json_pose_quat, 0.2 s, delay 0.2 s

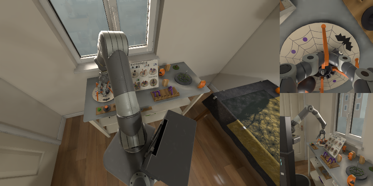R 516 -305 129, 0 11 -99, 5 99 11, 1, tips 0 -14 175, 30 95 176, 0 11 177, -30 95 176. Base. Head -63 53. Camera -26 90 829, 27 -54 -80, -89 -45 0
{"arm": {"position": [0.516, -0.305, 0.129], "rotation": [0.001, -0.025, -0.998, -0.054], "gripper": 0.001, "thumb": [0.000, -0.014, 0.175], "index": [0.030, 0.095, 0.176], "middle": [0.000, 0.011, 0.177], "ring": [-0.030, 0.095, 0.176]}, "base": [0.000, 0.000, 0.000], "head": [-1.102, 0.924]}

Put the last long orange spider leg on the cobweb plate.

{"arm": {"position": [0.515, -0.305, 0.124], "rotation": [-0.001, -0.027, -0.998, -0.053], "gripper": 0.000, "thumb": [0.000, 0.009, 0.163], "middle": [0.000, -0.025, 0.156]}, "head": [-1.101, 0.924]}
